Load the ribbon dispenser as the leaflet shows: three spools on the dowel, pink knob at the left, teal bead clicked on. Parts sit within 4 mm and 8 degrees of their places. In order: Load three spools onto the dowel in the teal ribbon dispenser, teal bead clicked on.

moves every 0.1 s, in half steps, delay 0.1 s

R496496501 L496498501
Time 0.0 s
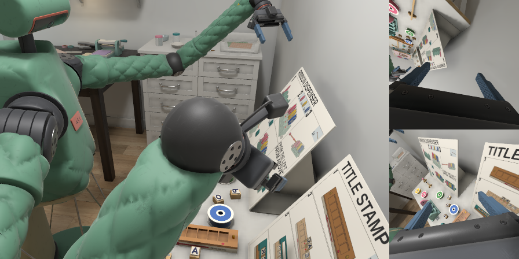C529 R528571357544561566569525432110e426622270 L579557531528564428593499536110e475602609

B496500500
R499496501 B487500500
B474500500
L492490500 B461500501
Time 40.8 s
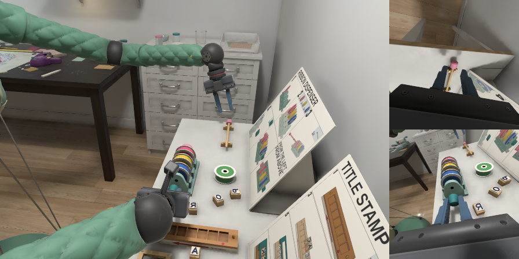C529 R489623397514547587599500484021e389570266 L533620510527592473594468485032e409584587

hold
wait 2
L501510499
L507524493
L511540488
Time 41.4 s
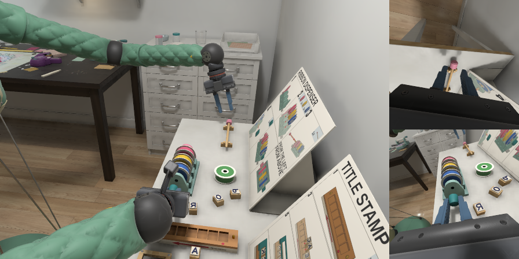C529 R489623397514547587599500485021e389570266 L534621509527592473594468485032e409585586

L514546488500498497500
L510536490
L504522493
R497496500 L500508497
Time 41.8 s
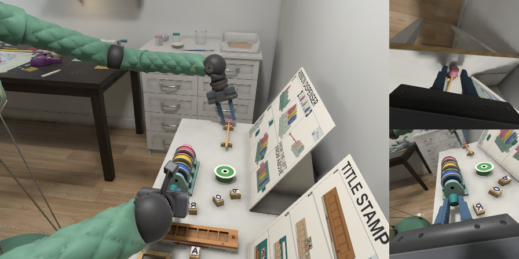C529 R489623397514547587599500485021e389570266 L537630507528592473593467486032e410588583

hold
hold
L497496503500500500477
hold
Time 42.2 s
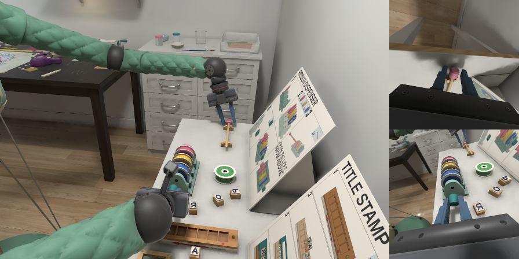C529 R489623397514547587599500485021e389570266 L537631507528592473593467486031e410588583

hold
hold
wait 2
L499486501
L494470500501502501500
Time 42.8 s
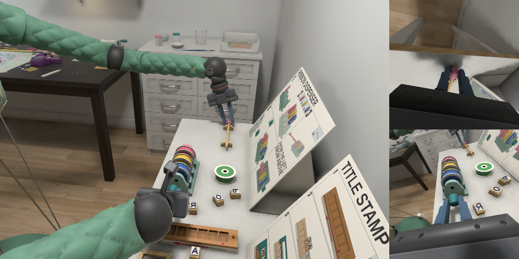C529 R489623397514547587599500485021e389570266 L537630507528592473593467486021e410588583

L477454495502500507500
L454448487503500514500
L427456480506500520500
L408474472509500525500e503496500
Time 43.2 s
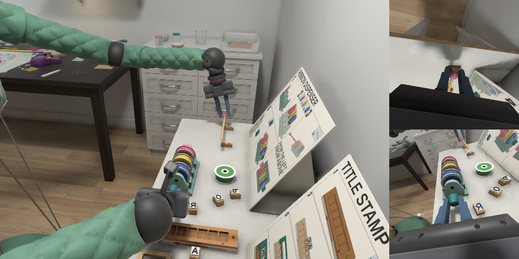C529 R489623397514547587599500485021e389570266 L528621504520595476596476485021e411584586

L398486468509500528500
L402492467509498528500
L419496463508498524500
L440498464505500518500
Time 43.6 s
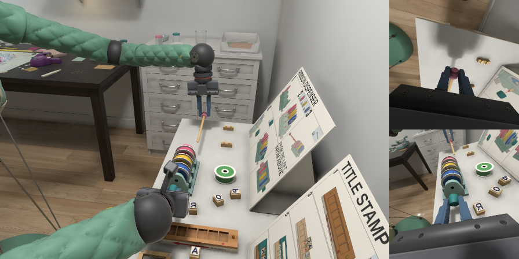C529 R489623397514547587599500485021e389570266 L508620497503598483599495485021e410584586

L466500472
L486500483501500504500
L494500492
hold
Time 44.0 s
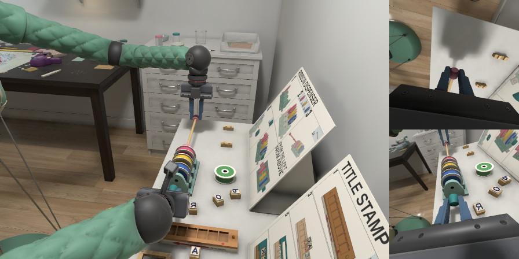C529 R489623397514547587599500485021e389570266 L504620492498599484599500485021e411584585

hold
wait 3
L497498497
L497498494
L497498492
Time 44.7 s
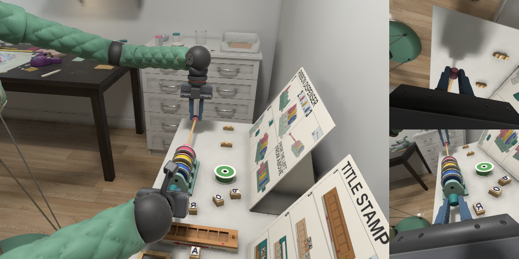C529 R489623397514547587599500485021e389570266 L504620492498599484599500485021e412584584

L497496489
L497496489
L496498490
L496498490
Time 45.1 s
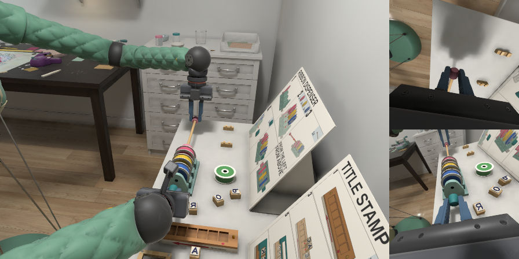C529 R489623397514547587599500485021e389570266 L503620489498599484599500485021e413585583

L496498493
hold
hold
hold
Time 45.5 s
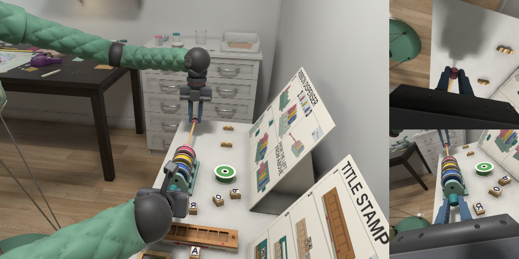C529 R489623397514547587599500485021e389570266 L503620488498599484599500485021e413585582

L497498486
L494498469
L491500455
L489500445
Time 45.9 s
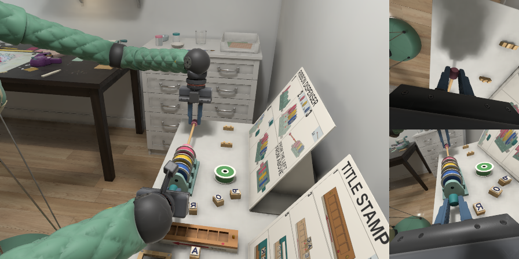C529 R489623397514547587599500485021e389570266 L502621482498599484599500485021e415585579

L488500441
L489500442
L490500444
L491500449e520514456
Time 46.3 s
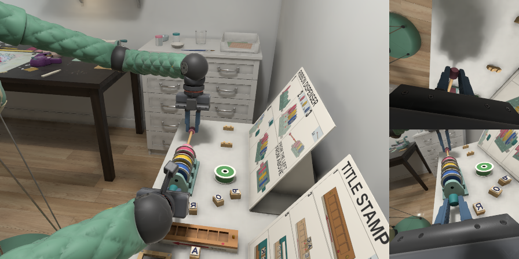C529 R489623397514547587599500485021e389570266 L500622469498599484599500485021e419587572

L489502454
L491502458
L492500465
L492500473501502499500
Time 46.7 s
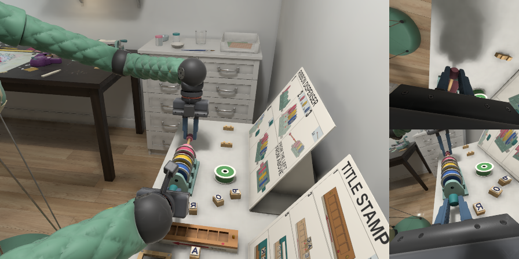C529 R489623397514547587599500485021e389570266 L499622460498599484599500485021e422589566

L494498480
L495498485500500500500
L496498490
L496500493497500500500
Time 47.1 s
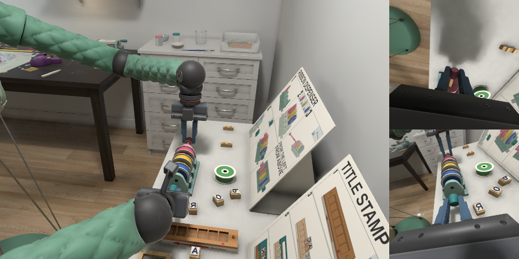C529 R489623397514547587599500485021e389570266 L498623456498599485599500484021e423589563

L497500494494500500500
L497502497493500502500
hold
L497500500
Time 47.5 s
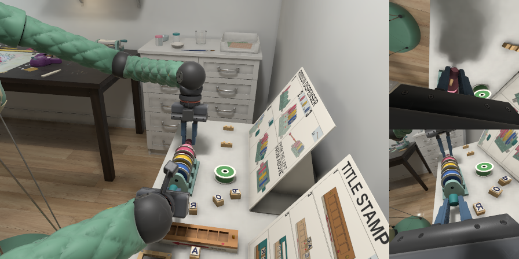C529 R489623397514547587599500485021e389570266 L498623455497598481599500485021e422591563

hold
hold
hold
hold
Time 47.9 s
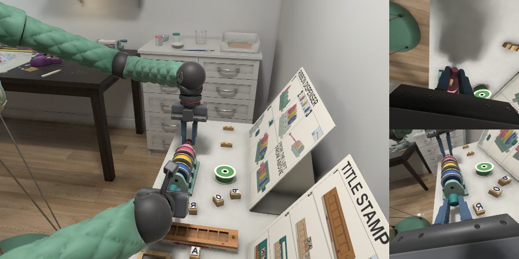C529 R489623397514547587599500485021e389570266 L498623455497598481599500485021e422591563

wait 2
L497500497497500500500
L497500494494500492500
L497500494494500477500
L499498496495500468500
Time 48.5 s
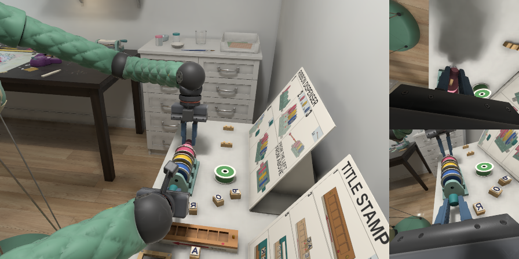C529 R489623397514547587599500485021e389570266 L498624454502598479599495485021e420592565

L499498496494500463500
L499498496495500462500
L499496496495500462500
L497496494496500463500
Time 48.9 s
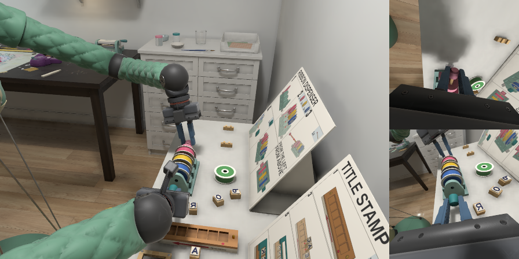C529 R489623397514547587599500485021e389570266 L498624453528593475594468486021e414595572

L497496494496500463500
L497494492496500463500
L498496493495500462500
L497496494
